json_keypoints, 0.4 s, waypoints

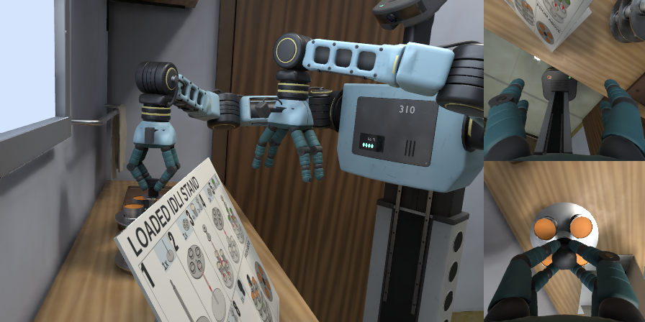R 569 -286 182, 0 0 -100, -70 72 0, 10, tips 19 -13 130, 19 14 130, -19 14 130, -19 -14 130. L 408 -58 246, 0 0 -100, 0 -100 0, 112, tips 19 66 131, 19 -66 131, -19 -66 131, -19 66 131. Base. Camera 1002 455 386, -67 -72 -17, -74 67 7
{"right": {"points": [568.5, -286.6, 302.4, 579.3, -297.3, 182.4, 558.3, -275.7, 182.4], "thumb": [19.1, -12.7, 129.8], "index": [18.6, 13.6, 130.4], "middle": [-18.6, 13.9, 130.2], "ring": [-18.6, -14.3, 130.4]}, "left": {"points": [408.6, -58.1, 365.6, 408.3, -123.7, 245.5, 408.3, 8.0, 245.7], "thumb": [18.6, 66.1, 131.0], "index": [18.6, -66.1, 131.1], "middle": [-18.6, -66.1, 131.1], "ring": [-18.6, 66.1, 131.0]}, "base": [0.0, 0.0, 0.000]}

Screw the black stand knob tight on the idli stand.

{"right": {"points": [568.4, -287.2, 304.3, 565.9, -296.4, 184.3, 570.7, -277.0, 184.4], "thumb": [18.3, -2.7, 125.8], "index": [18.6, -3.2, 123.2], "middle": [-18.6, -3.0, 122.6], "ring": [-18.6, 2.3, 123.3]}, "left": {"points": [408.2, -58.2, 365.7, 408.0, -123.8, 245.6, 408.0, 7.9, 245.8]}, "base": [0.0, 0.1, 0.000]}
